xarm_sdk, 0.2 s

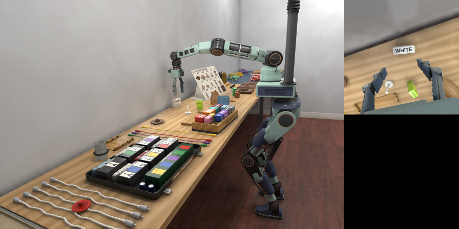R 689 71 892, -1 -1 -100, -7 -100 1, 100. Base. Camera -107 1693 1235, 45 -85 -28, -89 -45 -7
arm.set_servo_cartesian([688.9, 70.8, 891.7, 179.3, 0.6, -4.2])
arm.set_gripper_position(617)
base.move(0.0, 0.0, 0.0)

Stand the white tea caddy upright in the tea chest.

arm.set_servo_cartesian([722.0, 55.0, 887.7, 179.8, -0.4, -10.7])
base.move(0.0, 0.2, 0.0)
